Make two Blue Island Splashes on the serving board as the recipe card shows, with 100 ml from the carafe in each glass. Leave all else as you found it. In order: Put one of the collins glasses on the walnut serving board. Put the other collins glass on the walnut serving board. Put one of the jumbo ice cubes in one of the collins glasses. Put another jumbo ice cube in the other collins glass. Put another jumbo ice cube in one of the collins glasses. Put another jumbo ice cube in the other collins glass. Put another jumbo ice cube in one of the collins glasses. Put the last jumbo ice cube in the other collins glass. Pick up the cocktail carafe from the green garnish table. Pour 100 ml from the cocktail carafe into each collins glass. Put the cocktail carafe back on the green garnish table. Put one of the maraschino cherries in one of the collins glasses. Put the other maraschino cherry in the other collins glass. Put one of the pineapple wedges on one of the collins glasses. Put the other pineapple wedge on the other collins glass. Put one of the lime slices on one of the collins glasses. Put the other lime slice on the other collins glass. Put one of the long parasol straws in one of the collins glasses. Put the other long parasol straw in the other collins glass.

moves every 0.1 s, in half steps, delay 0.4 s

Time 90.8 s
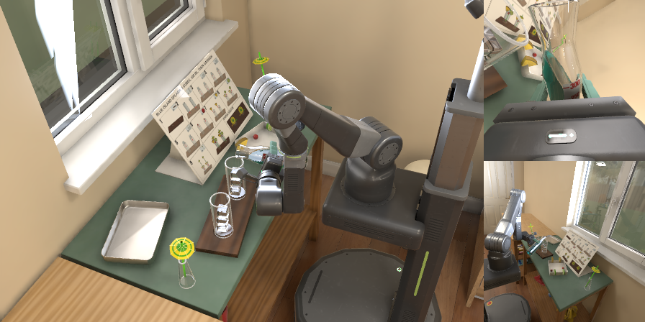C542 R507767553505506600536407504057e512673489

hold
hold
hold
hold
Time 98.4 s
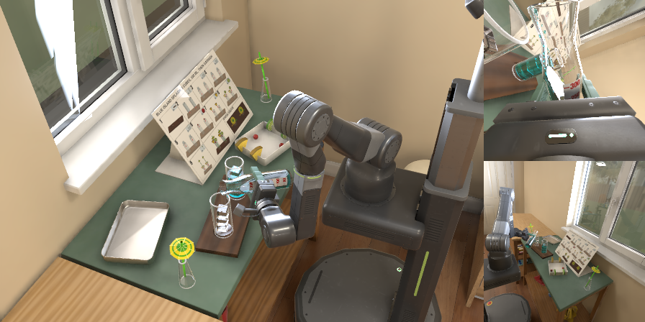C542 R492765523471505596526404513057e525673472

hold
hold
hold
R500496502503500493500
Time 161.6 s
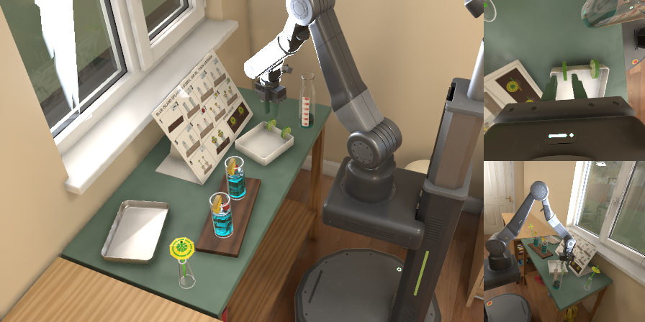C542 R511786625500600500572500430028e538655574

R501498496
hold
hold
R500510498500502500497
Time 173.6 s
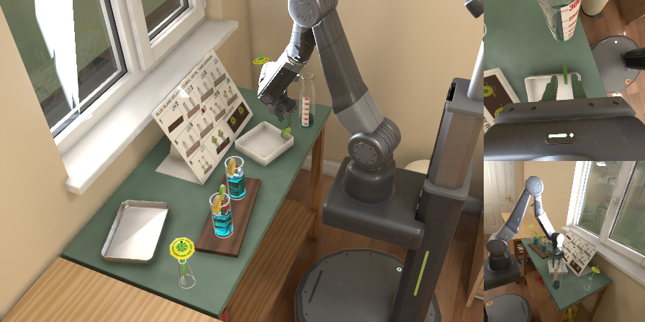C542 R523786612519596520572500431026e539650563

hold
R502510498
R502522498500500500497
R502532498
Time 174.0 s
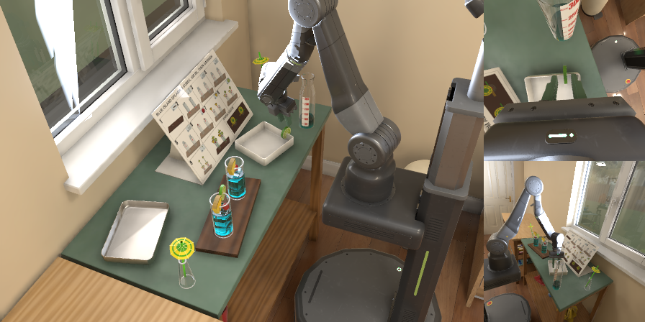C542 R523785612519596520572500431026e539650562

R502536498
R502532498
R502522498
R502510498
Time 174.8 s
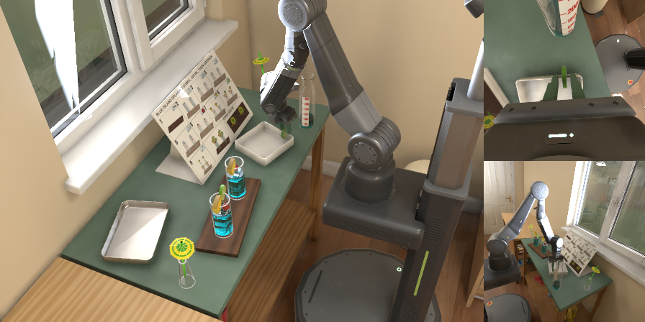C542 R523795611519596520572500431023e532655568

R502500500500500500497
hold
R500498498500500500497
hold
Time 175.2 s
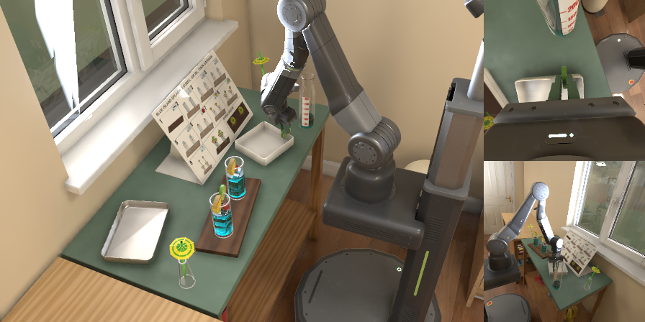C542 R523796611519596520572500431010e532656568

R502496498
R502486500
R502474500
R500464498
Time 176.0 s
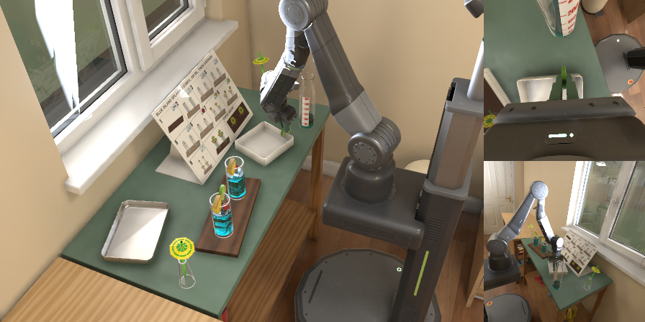C542 R523794611519596520572500431007e534654566

R458458436500484500500
R450456425500482500500
R448456423500482500500
R448456423500482500500
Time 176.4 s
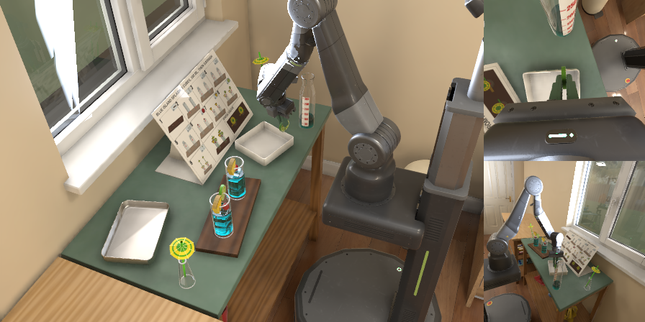C542 R521784608518596520574500432007e539649560

R448456423498480500500
R448456421498480500500
R448458421498482500500
R448458421500482500500
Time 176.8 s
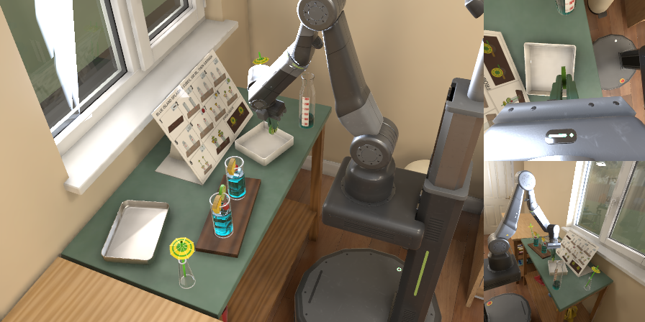C542 R510775593516596523582501442007e543644546

R448458421500480500500
R448458421498480500500
R450460425498482500500
R456468434498484500500
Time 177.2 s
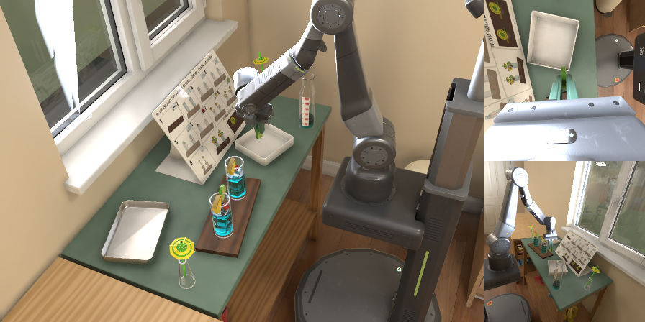C542 R499766576512596525589500455007e548641536

R463476445498486500500
R474490463500490500500
R487506478
R495520491498498500500
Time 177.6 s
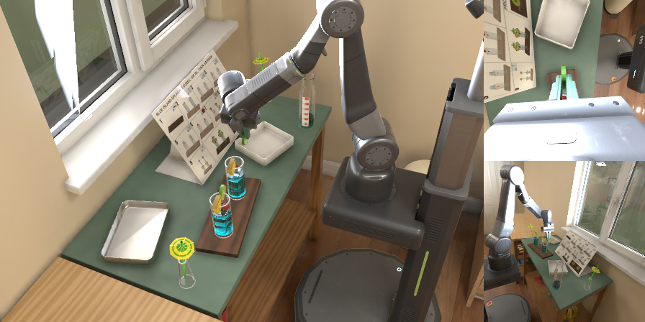C542 R489757561509596527594500467007e551640530

R500524498
R500516502
R500506500
R502502500
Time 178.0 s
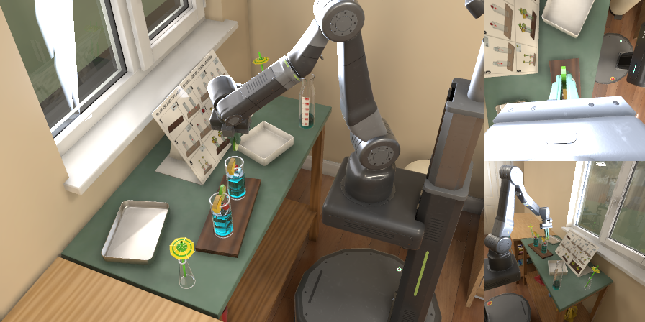C542 R481754550507596527597500476007e549641527

hold
hold
hold
hold
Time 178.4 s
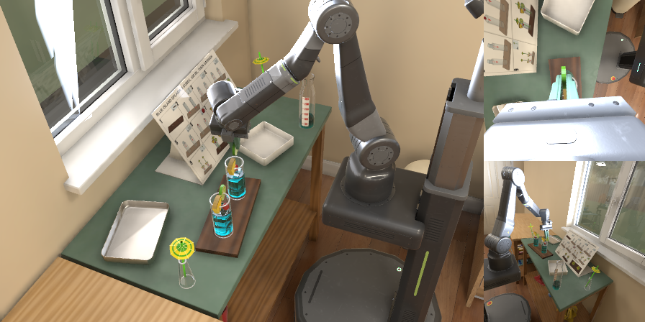C542 R481758550507596527597500476007e546642526

hold
R502498502
hold
hold
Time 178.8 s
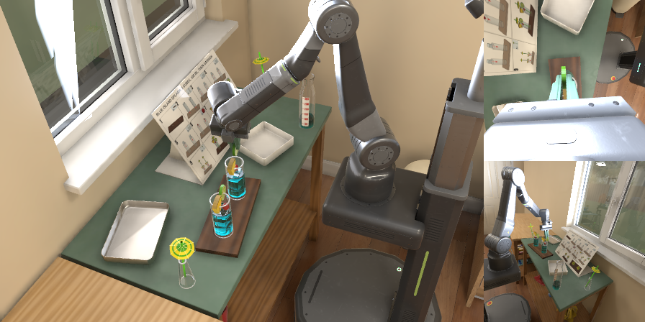C542 R481758549507596526597500476007e546642526

hold
R502510500
R500520500
R500520500
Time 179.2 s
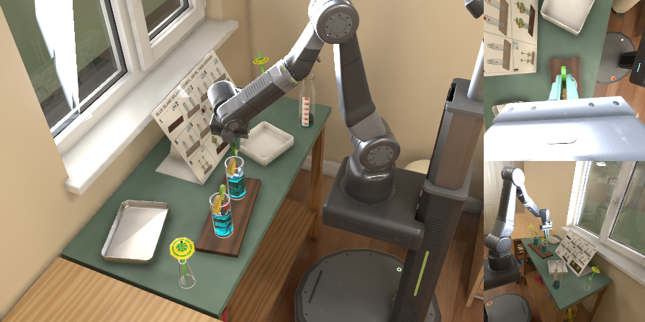C542 R481758550507596526597500476007e546642526

R502516500
R502510502
R502504502
hold
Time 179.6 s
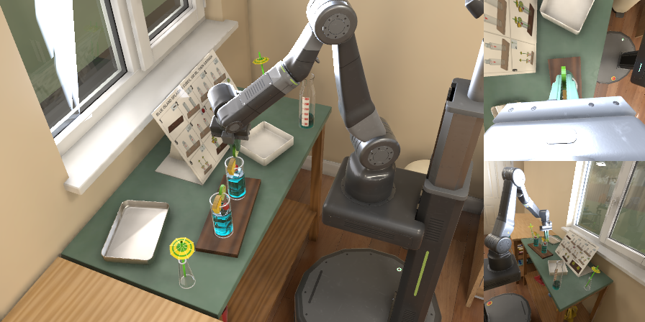C542 R481760549507596526597500476007e545642526

hold
R502506502
R502514502
R500518502
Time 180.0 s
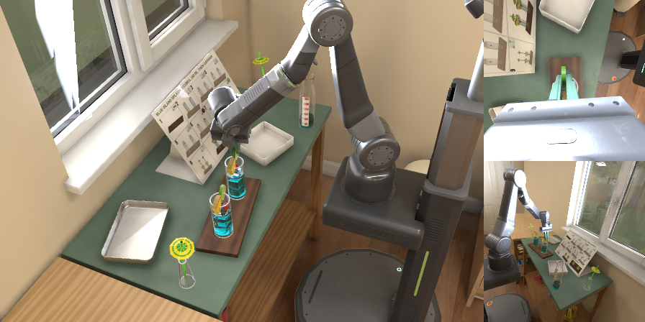C542 R481763549507596526597500476007e543643526

R500516500
hold
R502502502502500500516
R502502502
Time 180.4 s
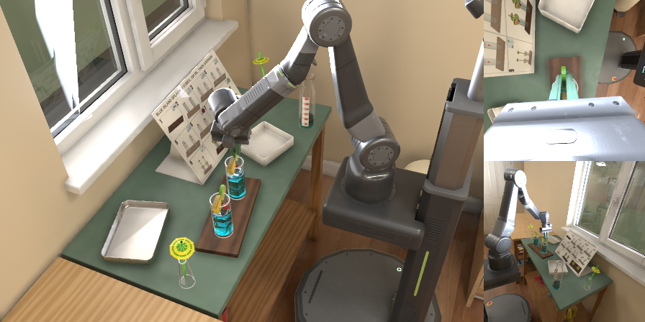C542 R481764549507596526597500476007e542643526

hold
hold
hold
hold
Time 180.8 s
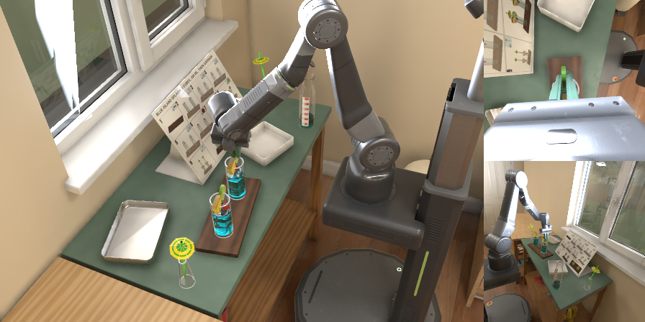C542 R481767549507596527597500476007e540644526

hold
hold
hold
hold
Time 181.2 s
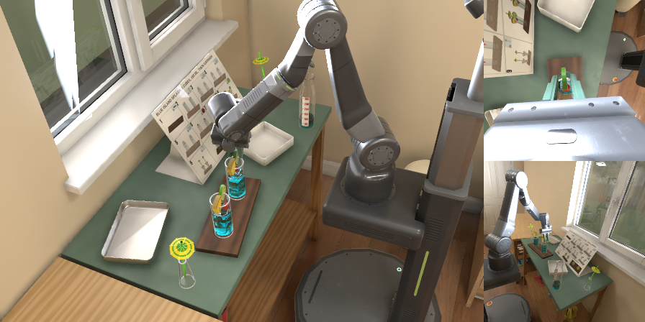C542 R481767549507596527597500476023e540644526

hold
hold
hold
R502482500
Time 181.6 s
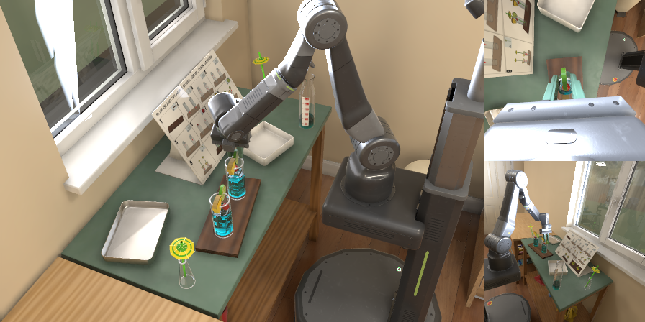C542 R481767549507596527597500476023e540644526

R502464500
R501454494
R498454484498500502500
R490460461
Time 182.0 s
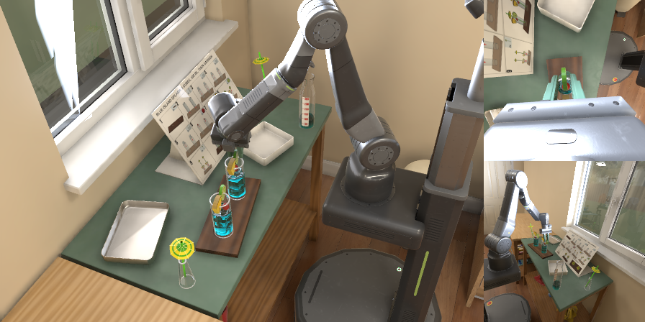C542 R481767549507596527597500476023e540644526

R481468438498500502500
R473476417499500504500
R469480404497500505503
R468484398497500505500
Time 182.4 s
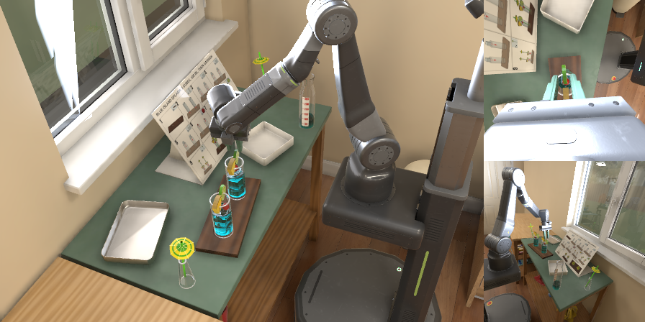C542 R480758548506596527597500476023e546642526

R466488398497498505500
R466490398497498505500
R466490398497500505500
R466490398495500507500
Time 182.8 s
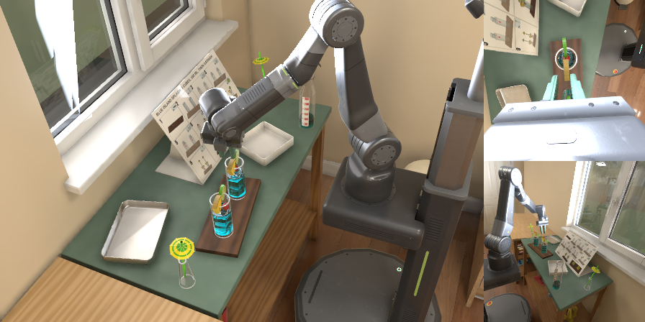C542 R475752530504597526597503476023e547642521

R467490400495500507503
R469490400495500505500
R468490398497498505500
R466492398497498507500
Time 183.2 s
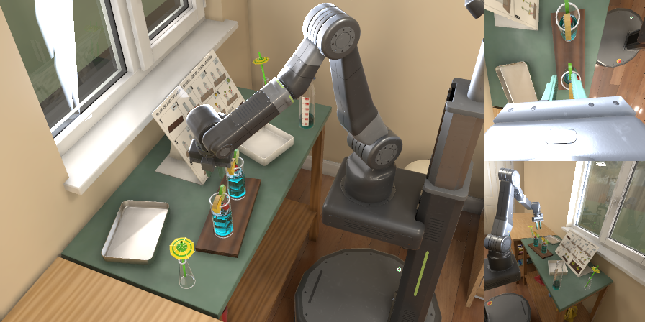C542 R468750510500597524597505477026e543645512

R469492400495500507500
R469490400495500507500
R469490404495498507500
R474494419497498507500
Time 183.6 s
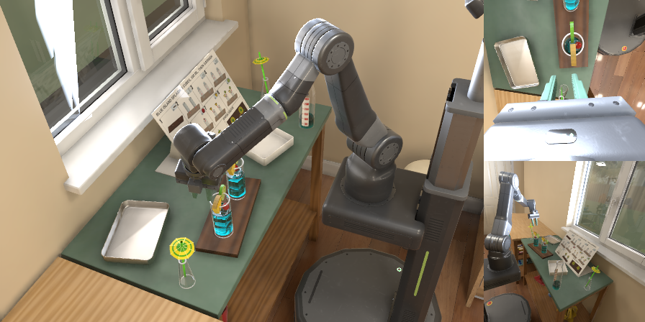C542 R459748485496598522597509477029e538649502

R481500440497500505500
R489508465
R494514487
R497510496
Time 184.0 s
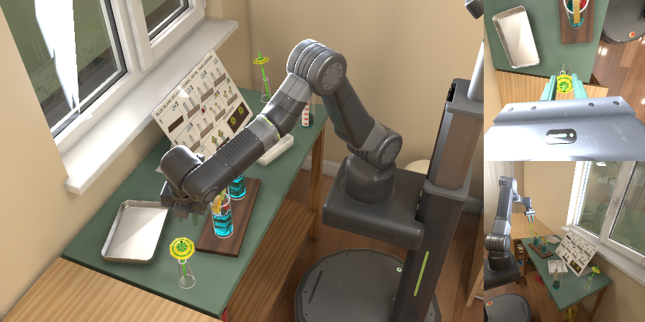C542 R453746465492598520597513478029e533656492

hold
hold
hold
hold
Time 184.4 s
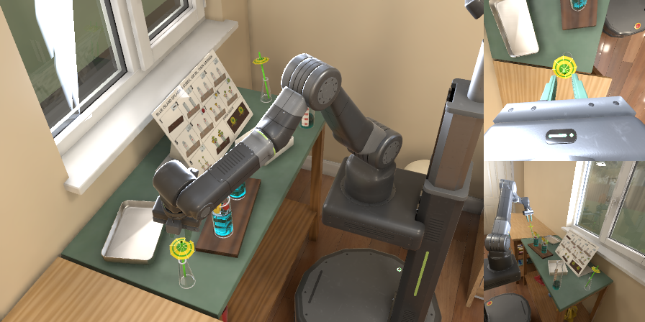C542 R449748453489598518596515478029e530660486

R501510504500500500494
R499522508
R498532510
R500534510
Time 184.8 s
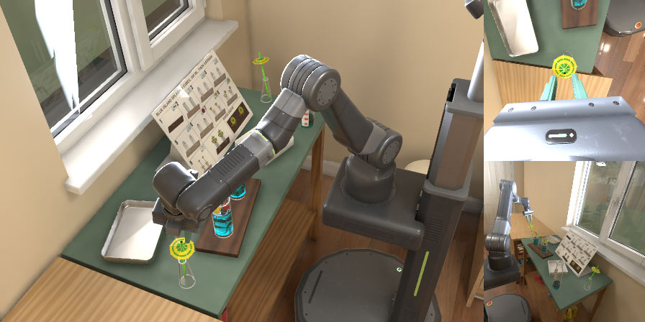C542 R448748453489598518596515478029e530660486

R500530510500500502497
R499522508
R501512506
R503502504500500500494
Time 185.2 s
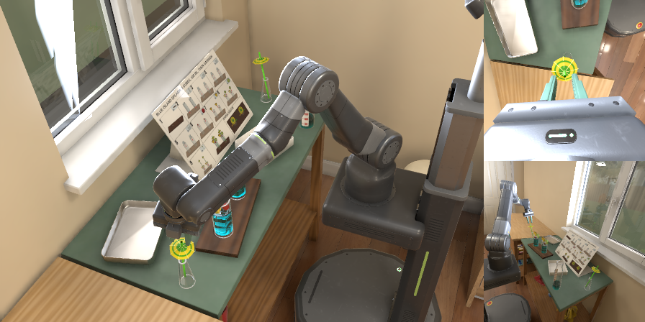C542 R448753454489598518596514478025e529661486

R502498502
R500500502500500500494
hold
R502500502498500500497
